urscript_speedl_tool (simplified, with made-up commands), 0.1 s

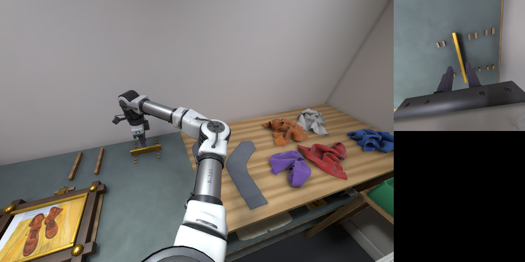R -258 495 515, 1 100 0, -29 1 96, 30. Base. Camera 1426, 0 64 77, 100 0 0

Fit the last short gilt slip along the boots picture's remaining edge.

speedl(in_tool([0.005, 0.015, 0.051, 0.00, 0.00, 0.00]), a=5)
rq_move(186)
set_base([0.000, 0.000, 0.00])
